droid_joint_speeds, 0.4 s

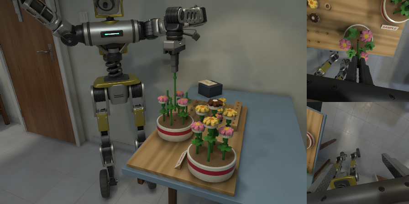R joints -25 141 52 81 -46 107 -148, 401 -268 552, 0 0 -100, 0 -100 0, 110. L joints 109 44 -101 88 -77 93 91, 489 236 328, 0 0 -100, 75 -66 0, 7. Torso joints 474. Base. Camera 1354 -16 572, -90 16 -40, 19 98 -4

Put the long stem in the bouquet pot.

[0.00, 0.00, 0.00, 0.00, 0.00, 0.00, 0.00, 0.00, -0.05, 0.01, -0.01, 0.02, -0.03, -0.05, 0.01, 0.96, 0.000, 0.000, 0.000, 0.000]
